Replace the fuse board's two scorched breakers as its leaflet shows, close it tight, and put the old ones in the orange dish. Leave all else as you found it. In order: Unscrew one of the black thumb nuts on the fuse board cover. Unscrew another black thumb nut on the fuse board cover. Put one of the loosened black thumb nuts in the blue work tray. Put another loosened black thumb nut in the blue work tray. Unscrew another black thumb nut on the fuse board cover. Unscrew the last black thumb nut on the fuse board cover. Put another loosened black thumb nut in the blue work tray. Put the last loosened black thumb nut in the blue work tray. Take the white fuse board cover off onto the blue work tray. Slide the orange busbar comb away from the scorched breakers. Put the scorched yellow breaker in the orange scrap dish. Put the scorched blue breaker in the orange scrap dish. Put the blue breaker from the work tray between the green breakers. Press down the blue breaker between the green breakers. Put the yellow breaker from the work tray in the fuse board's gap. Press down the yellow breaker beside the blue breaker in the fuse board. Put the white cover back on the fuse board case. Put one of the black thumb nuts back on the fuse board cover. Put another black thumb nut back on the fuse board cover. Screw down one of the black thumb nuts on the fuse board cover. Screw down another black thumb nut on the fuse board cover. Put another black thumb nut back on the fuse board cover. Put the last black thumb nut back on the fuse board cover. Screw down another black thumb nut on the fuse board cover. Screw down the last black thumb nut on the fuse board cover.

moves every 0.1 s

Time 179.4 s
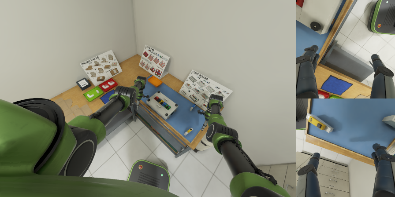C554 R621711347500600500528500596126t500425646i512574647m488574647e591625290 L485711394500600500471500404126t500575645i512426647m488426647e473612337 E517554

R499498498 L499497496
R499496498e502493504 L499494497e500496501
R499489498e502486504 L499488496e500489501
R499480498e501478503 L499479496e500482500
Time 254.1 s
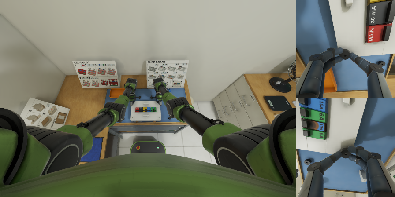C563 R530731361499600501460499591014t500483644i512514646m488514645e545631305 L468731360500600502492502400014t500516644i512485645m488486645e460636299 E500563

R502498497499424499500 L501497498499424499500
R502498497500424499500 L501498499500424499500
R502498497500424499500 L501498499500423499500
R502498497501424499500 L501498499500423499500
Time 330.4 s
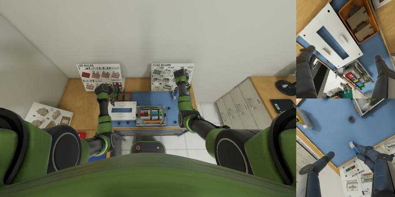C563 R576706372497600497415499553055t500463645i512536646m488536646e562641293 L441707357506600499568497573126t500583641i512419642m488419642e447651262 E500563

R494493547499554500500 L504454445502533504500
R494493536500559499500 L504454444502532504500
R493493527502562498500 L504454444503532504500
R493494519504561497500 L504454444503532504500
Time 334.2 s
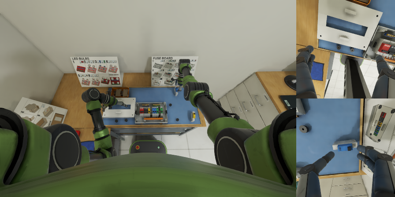C563 R573704387500600503498497600055t500463645i512536646m488536646e566616322 L443681325498600504598501517126t500584640i512417641m488417642e452652242 E500563

Re500505500
hold
hold
hold
hold
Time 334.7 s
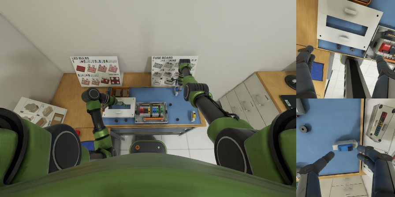C563 R573704387500600504498496600055t500463645i512536646m488536646e566617321 L443681325498600504598501517126t500584640i512417641m488417642e452653242 E500563

hold
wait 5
R500503498e501501503 L500503499e500504501
R500509498e501508503 L500510499e500511501
R500516498e501514502 L500517499e500518501
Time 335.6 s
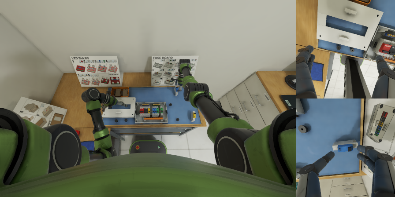C563 R573704387500600504498496600055t500463645i512536646m488536646e566617322 L443681325498600504598501517126t500584640i512417641m488417642e452653242 E500563

R500517499e501517502 L500518499e500520502
R500512499e500512502 L500513499e499515502
R500506499e500506502
hold
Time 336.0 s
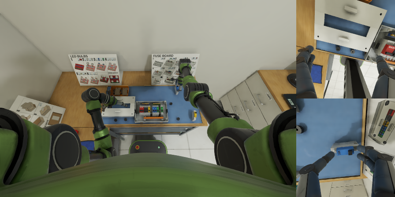C563 R573704387500600504498496600055t500463645i512536646m488536646e566617321 L443681325498600504598501517126t500584640i512417641m488417642e452653242 E500563

hold
hold
hold
hold
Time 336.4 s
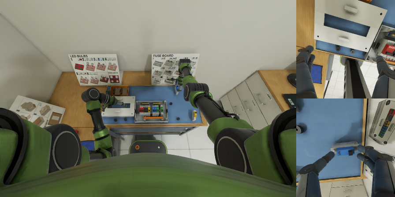C563 R573704387500600504498496600055t500463645i512536646m488536646e566617321 L443681325498600504598501517126t500584640i512417641m488417642e452653242 E500563

R500502499500499501500t500501500i500498500m500498500
R499505499t500503500
R499505498i500497500m500497500
Rt500511500i500489500m500489500
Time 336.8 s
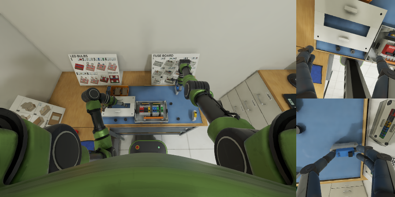C563 R573705387500600503497497600050t500466645i512533646m488534647e567615323 L443681325498600504598501517126t500584640i512417641m488417642e452653242 E500563

Rt500502500i500498500m500498500
R500499498t500507499i500495499m500495499
Rt500509497i500494498m500494498
hold
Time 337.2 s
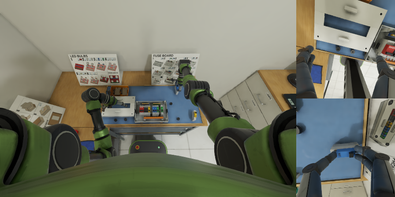C563 R573706387499600503497497600040t500472645i512529646m488529646e567615323 L443681325498600504598501517126t500584640i512417641m488417642e452653242 E500563

Rt500510498i500491499m500491499
hold
hold
R500497498e500496502 L500498499
R500492498e500490502 L500493499e500493501
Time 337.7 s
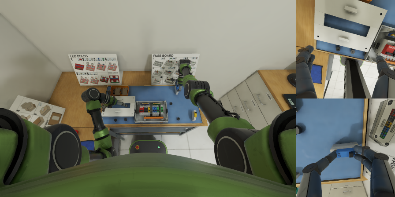C563 R573706387499600503497496600040t500471645i512528646m488528647e567615323 L443681325498600504598501517126t500584640i512417641m488417642e452653242 E500563

R500483498e500482502 L500485499e500485501
R500474498e500477500 L500475499e499477502
R500466497e500477497 L499467499e499473503
R500463497e499476496 L499464499e499471504
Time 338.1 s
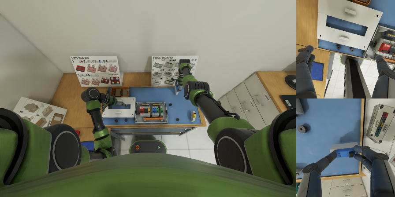C563 R573705387499600503497497600040t500472645i512528647m488528647e567617323 L443680325498600504598501517126t500584640i512417641m488417642e452654242 E500563

R500465497e500473498 L500466499e499471503
R499468498e500469501 L500469499e499471502
R499469498e500468502 L500470499e500471501
R499469499e500467503 L500471499e500471501
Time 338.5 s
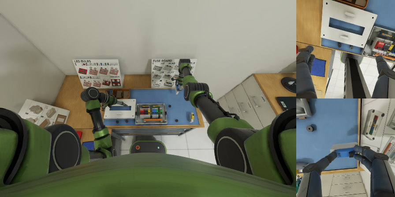C563 R573704387499600503497497600040t500472645i512528647m488528647e566618322 L443679325498600504598501517126t500584640i512417641m488417642e452654242 E500563

R500469498e500468502 L500470499e500471501
R500470498e500467503 L500471499e500471501
R500472498e500465504 L500473499e500471500
R500477498e501461508 L500479499e500472499
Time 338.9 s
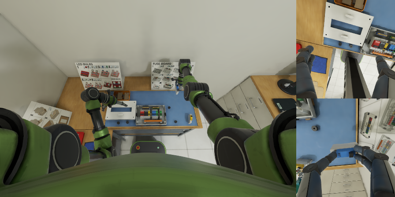C563 R573704387499600503497497600040t500472645i512528647m488528647e566618322 L443679325498600504598501517126t500584640i512417641m488417642e452654242 E500563

L500487499
hold
hold
hold
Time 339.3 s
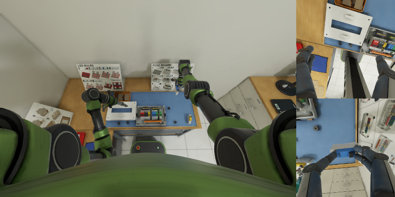C563 R573706387499600503497497600040t500472645i512528647m488528647e567615323 L443681325498600504598501517126t500584640i512417641m488417642e452653242 E500563

hold
hold
hold
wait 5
R495498495500486500500
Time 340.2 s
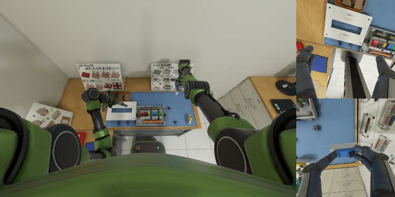C563 R573706387499600503497497600040t500472645i512528647m488528647e567615323 L443681325498600504598501517126t500584640i512417641m488417642e452653242 E500563

R489499493500471500500
R484500490500457500500
R481500489500451499500
R480500488499448499500
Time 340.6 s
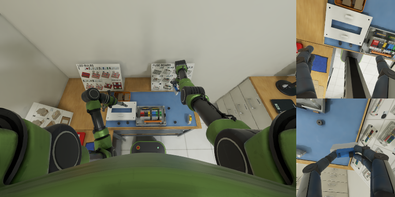C563 R569706385498600503461496592040t500472645i512528647m488528647e562622317 L443681325498600504598501517126t500584640i512417641m488417642e452653242 E500563

R479501488499446499500
R479501488499446499500
R479501488500445499500
R479501488500446499500
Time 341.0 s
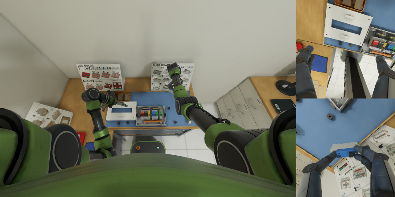C563 R563707382497600501417497556040t500472645i512528647m488528647e556632307 L443681325498600504598501517126t500584640i512417641m488417642e452653242 E500563

R478501487500445498500
R477501487500446498500
R476501486500446498500
R475502486501446499500
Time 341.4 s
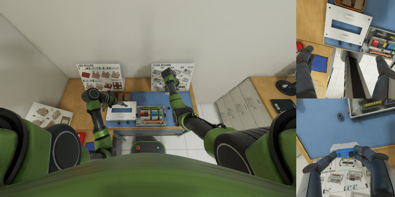C563 R555707379498600500400498501040t500472645i512528647m488528647e553640294 L443681325498600504598501517126t500584640i512417641m488417642e452653242 E500563

R474502485501445499500
R473502485501445499500
R472502485501446499500
R471502484501446499500
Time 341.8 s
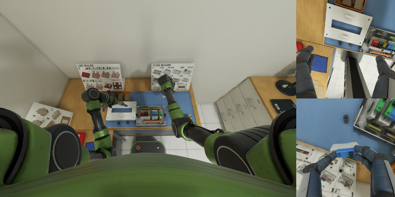C563 R547708374499600499416499445040t500472645i512528647m488528647e553646281 L443681326498600504598501517126t500584640i512417641m488417642e452653242 E500563

R470502484501446500500
R470502484502446500500
R471502485502446500500
R473502485502449500500
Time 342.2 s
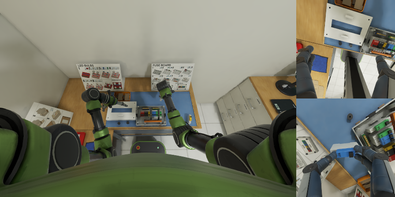C563 R538709370500600500461500408040t500472645i512528647m488528647e555650271 L443681326498600504598501517126t500584640i512417641m488417642e452653242 E500563

R475502487502453500500
R482501491502467501500
hold
R496499498501492501500
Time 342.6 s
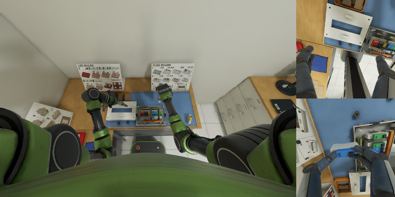C563 R531710367500600501500501400040t500472645i512528647m488528647e556651266 L443681326498600504598501517126t500584640i512417641m488417642e452653243 E500563

hold
R500499498
hold
B499500500
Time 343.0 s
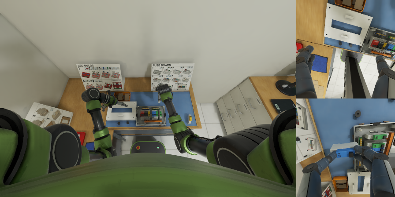C563 R531710367500600502503502400040t500472645i512528647m488528647e556651265 L443681326498600504598501517126t500584640i512417641m488417642e452653242 E500563

B491500500
B477501500
B462502500
B451503500
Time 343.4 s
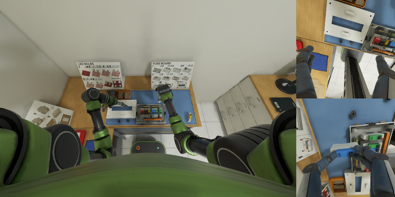C563 R531711364499600501503501400040t500472645i512528647m488528647e556651260 L443681323498600503598501517126t500584640i512417641m488417642e452652238 E500563

B445503500
B446502500
B454502500
B467502500
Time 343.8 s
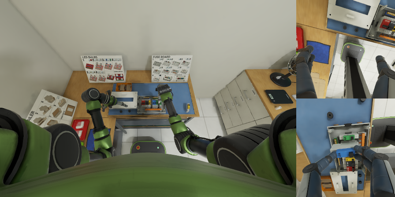C562 R531709368500600502503502400040t500472645i512528647m488528647e556651269 L443680327498600505598501517126t500584640i512417641m488417642e453653246 E500563

B484501500
hold
hold
hold
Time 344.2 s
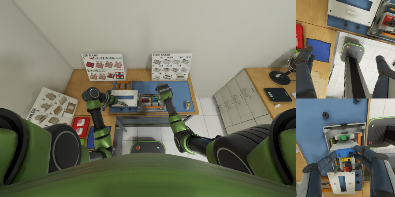C563 R531710367500600501503501400040t500472645i512528647m488528647e556651266 L443681326498600504598501517126t500584640i512417641m488417642e452653243 E500563

hold
hold
hold
hold
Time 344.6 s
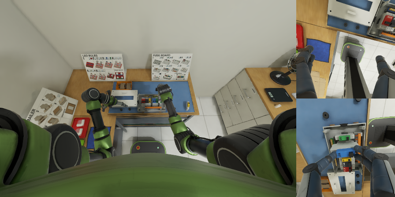C563 R531710366500600502503502400040t500472645i512528647m488528647e556651265 L443681326498600504598501517126t500584640i512417641m488417642e452653242 E500563

hold
hold
hold
hold
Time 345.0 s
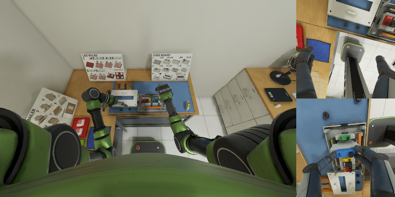C563 R531710366500600501503501400040t500472645i512528647m488528647e556651265 L443681326498600504598501517126t500584640i512417641m488417642e452653242 E500563

hold
R501505497
R501512498
R501513499
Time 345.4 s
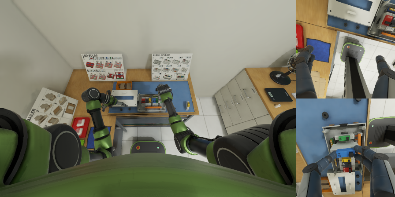C563 R531711366500600501503501400040t500472645i512528647m488528647e556651265 L443681326498600504598501517126t500584640i512417641m488417642e452653243 E500563

hold
hold
hold
hold
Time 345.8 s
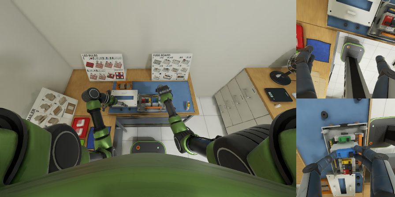C563 R531714366500600501503501400040t500472645i512528647m488528647e556651265 L443681326498600504598501517126t500584640i512417641m488417642e452653242 E500563

hold
Rt500508499i500492498m500492498
hold
R500499500
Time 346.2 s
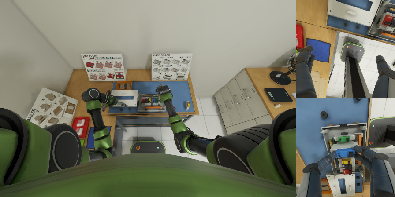C563 R531714366500600502503502400040t500471645i512528646m488528646e556651265 L443681326498600504598501517126t500584640i512417641m488417642e452653242 E500563

hold
hold
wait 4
R501499500
hold
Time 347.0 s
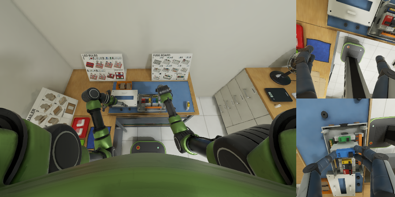C563 R531714367500600501503501400040t500471646i512528646m488528646e556651265 L443681326498600504598501517126t500584640i512417641m488417642e452653242 E500563

hold
hold
R500504499501500498500
R499508499
R499513499501501498500t500510498
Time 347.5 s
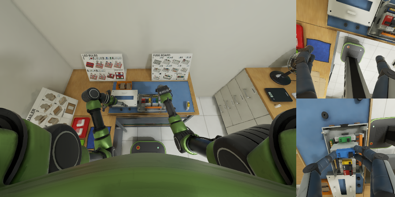C563 R531715367501600502503502400040t500471646i512528646m488528646e556651265 L443681326498600504598501517126t500584640i512417641m488417642e452653242 E500563

R499517499
R500522499501500499500
R500526499
R501528499
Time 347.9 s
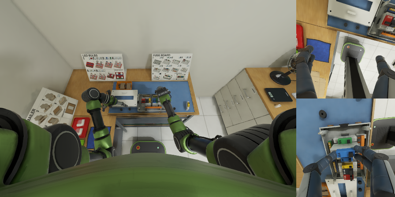C563 R531721367502600503502503400040t500471646i512528646m488528646e556651266 L443681326498600504598501517126t500584640i512417641m488417642e452653242 E500563

R501529498
R501524498
R500519499
R500514499
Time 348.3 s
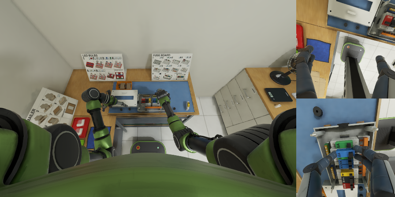C563 R531729367502600503503503400040t500471646i512528646m488528646e555650268 L443681326498600504598501517126t500584640i512417641m488417642e452653242 E500563

R500511499t500507498i500494498m500494498
Rt500502500i500498500m500498500
Rt500499500i500501500m500501500
Rt500498500i500502500m500502500
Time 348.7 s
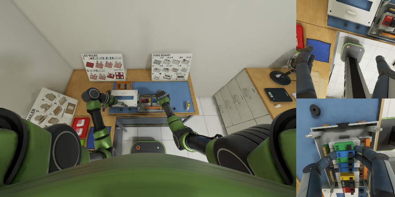C563 R531732367502600503503503400042t500470646i512529647m488529647e555650269 L443681326498600504598501517126t500584640i512417641m488417642e452653242 E500563

Rt500497500i500503500m500503500
Rt500496500i500504500m500504500
Rt500495500i500505500m500505500
R501500499
